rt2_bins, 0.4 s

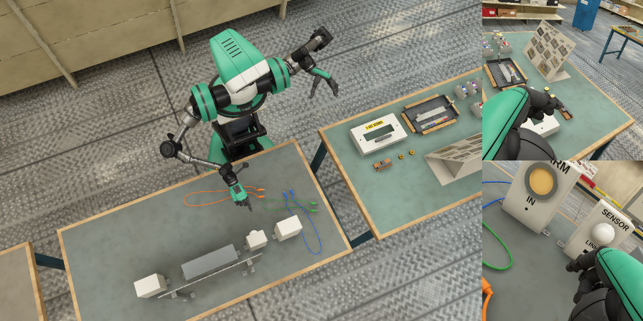R 532 -178 50, 29 11 -95, 95 7 30, 72, tips 15 -12 123, 15 106 124, 6 43 75, -10 40 66, -21 39 60. L 296 319 443, 72 -21 -67, -29 -96 -1, 96, tips 15 12 123, 21 -106 124, 4 -106 125, -13 -107 122, -28 -104 102. Base. Camera 1006 -383 1948, -34 13 -93, 38 92 -1

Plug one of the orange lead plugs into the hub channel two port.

0 120 154 126 179 172 88 65 128 128 128 128 128 128 128 128 128 128 128 128 128 128 128 128 128 128 128 128 128 0 128 128 128 128 128 128 128 128 128 128 128 128 128 128 128 128 128 128
